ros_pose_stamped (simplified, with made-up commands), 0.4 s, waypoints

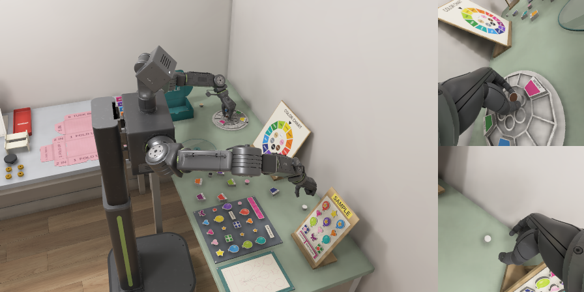R 633 -267 122, 0 0 -100, 100 -1 0, 26, tips 13 12 104, 13 66 105, 5 36 63, -8 33 56, -18 33 50. L 520 443 33, 0 0 -100, -51 86 0, 9, tips 13 -24 104, 13 -53 105, 6 -38 52, -8 -35 47, -18 -35 42. Base. Camera -49 -1219 1265, 24 74 -64, 96 -27 5
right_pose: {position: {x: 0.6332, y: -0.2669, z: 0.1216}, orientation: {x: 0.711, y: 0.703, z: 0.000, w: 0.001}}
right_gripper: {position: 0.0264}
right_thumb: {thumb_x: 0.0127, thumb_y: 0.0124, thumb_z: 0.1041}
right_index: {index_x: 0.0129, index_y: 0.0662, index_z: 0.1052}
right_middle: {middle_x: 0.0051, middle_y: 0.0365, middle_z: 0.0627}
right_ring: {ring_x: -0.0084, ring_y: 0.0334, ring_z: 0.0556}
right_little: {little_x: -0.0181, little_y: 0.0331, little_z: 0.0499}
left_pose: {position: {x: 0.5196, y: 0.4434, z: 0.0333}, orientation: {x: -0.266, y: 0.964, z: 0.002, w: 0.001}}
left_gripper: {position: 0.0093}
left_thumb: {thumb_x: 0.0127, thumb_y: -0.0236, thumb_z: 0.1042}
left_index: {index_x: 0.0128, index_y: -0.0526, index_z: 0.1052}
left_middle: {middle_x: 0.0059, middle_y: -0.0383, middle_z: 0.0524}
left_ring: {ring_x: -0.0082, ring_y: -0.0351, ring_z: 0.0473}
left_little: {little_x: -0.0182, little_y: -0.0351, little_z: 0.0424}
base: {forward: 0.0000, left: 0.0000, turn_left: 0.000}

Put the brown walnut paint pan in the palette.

right_pose: {position: {x: 0.6327, y: -0.2668, z: 0.1219}, orientation: {x: 0.711, y: 0.703, z: 0.000, w: 0.001}}
right_gripper: {position: 0.0267}
right_thumb: {thumb_x: 0.0128, thumb_y: 0.0121, thumb_z: 0.1041}
right_index: {index_x: 0.0129, index_y: 0.0664, index_z: 0.1052}
right_middle: {middle_x: 0.0059, middle_y: 0.0364, middle_z: 0.0623}
right_ring: {ring_x: -0.0085, ring_y: 0.0333, ring_z: 0.0556}
right_little: {little_x: -0.0179, little_y: 0.0332, little_z: 0.0499}
left_pose: {position: {x: 0.5199, y: 0.4440, z: 0.0306}, orientation: {x: -0.265, y: 0.964, z: 0.002, w: 0.002}}
left_gripper: {position: 0.0000}
left_thumb: {thumb_x: 0.0138, thumb_y: -0.0360, thumb_z: 0.1006}
left_index: {index_x: 0.0145, index_y: -0.0406, index_z: 0.1013}
left_middle: {middle_x: 0.0058, middle_y: -0.0383, middle_z: 0.0523}
left_ring: {ring_x: -0.0083, ring_y: -0.0344, ring_z: 0.0481}
left_little: {little_x: -0.0179, little_y: -0.0351, little_z: 0.0423}
